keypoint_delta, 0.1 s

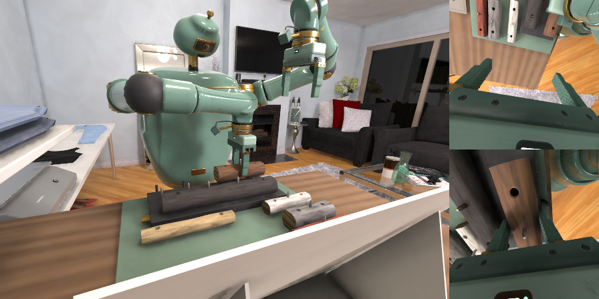R 56 244 647, -1 100 0, -40 -1 92, 51. L 214 -5 614, 1 100 0, -39 0 92, 110. Base. Camera 332, 1 27 96, 100 -2 0

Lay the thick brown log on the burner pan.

R499512501497501508505501490 L500500500 B500500500
